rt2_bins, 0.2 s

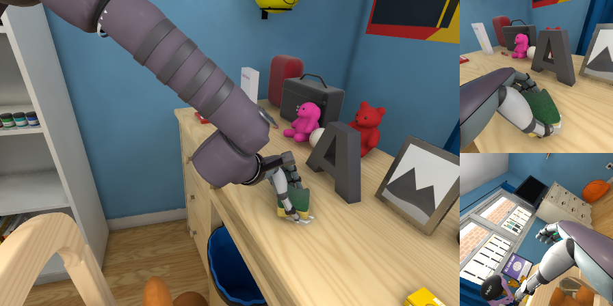R 541 28 995, 55 82 15, 83 -56 1, 114, tips 15 -24 137, 21 109 141, 4 109 141, -13 110 136, -28 111 118. L 611 673 781, 51 26 -82, 27 -95 -14, 71, tips 16 4 140, 21 -82 141, 4 -82 141, -12 -87 136, -28 -77 121. Camera 702 208 1146, -43 76 -49, 86 50 2

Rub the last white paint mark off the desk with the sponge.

0 128 128 128 128 128 128 0 128 128 128 128 128 128 128 128 128 128 128 128 128 128 128 129 110 128 128 128 128 130 128 128 128 128 128 128 128 128 128 128 128 128 128 128 128
